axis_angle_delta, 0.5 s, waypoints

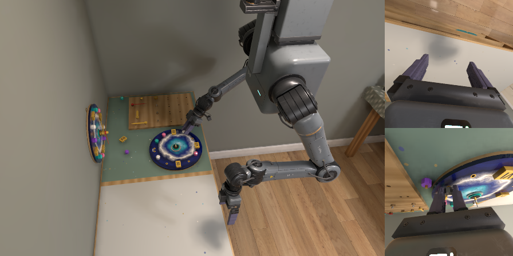R 336 -257 40, 55 17 -82, -30 95 0, 21. L 246 349 171, 9 18 -98, -8 98 18, 94. Base. Camera 499 887 1233, -12 -69 -71, -99 15 3

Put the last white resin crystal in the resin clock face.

right position: -0.1 0.1 -0.5; rotation: -0.60 0.69 0.40 0.4; gripper: 0.0
left position: 0.0 0.0 0.0
base: 0.0 0.0 0.0
